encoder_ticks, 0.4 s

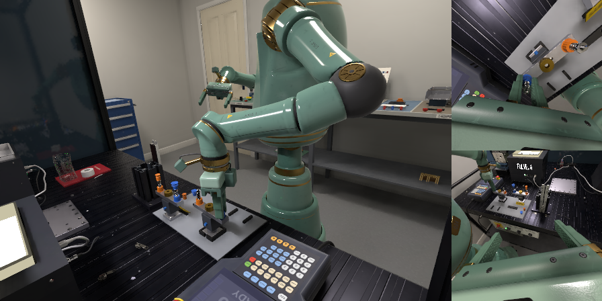R joints 9 55 -25 138 -118 60 -52, 321 -109 295, 23 82 -53, 97 -19 13, 110. L joints -38 56 14 120 80 -93 -140, 219 438 104, 0 0 -100, -11 -99 0, 18. Torso joints 454. Base. Camera 109 954 450, 15 -93 -33, -99 -13 -8
2148,2672,1761,3614,701,2727,1456,110,1615,2689,2202,3418,2956,984,453,18,454,0,0,2048

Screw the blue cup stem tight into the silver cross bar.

2148,2673,1762,3615,701,2727,1457,110,1603,2713,2196,3422,2950,1008,247,31,454,0,0,2048
